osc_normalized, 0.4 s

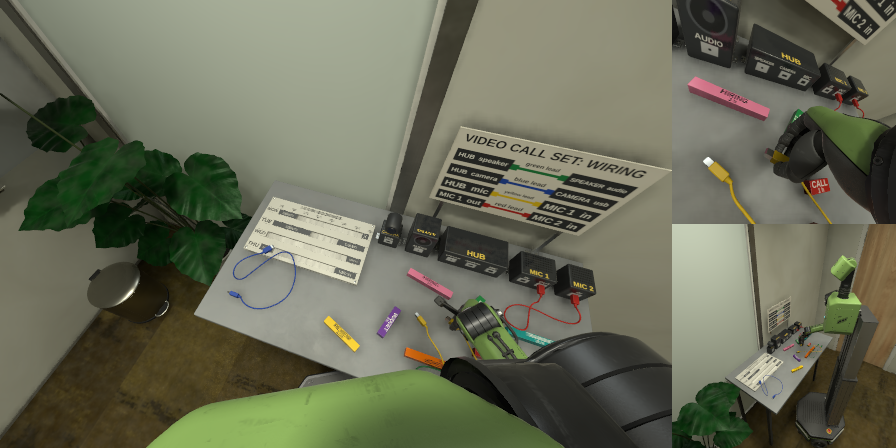R 258 -366 43, -12 16 -98, 52 -83 -20, 12, tips 15 33 124, 24 60 125, 6 60 125, -10 43 56. Base. Head -9 57. Camera 119 -11 845, 53 -8 -84, -15 -99 0

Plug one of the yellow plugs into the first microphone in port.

[-0.013, -0.018, 0.198, -0.063, 0.009, 0.083, 0.99, 0.000, 0.000, 0.000, 0.000, 0.000, 0.000, 0.000, 0.000, 0.000, 0.000, 0.000, 0.000, 0.000, 0.000, 0.000, 0.000, 0.000]
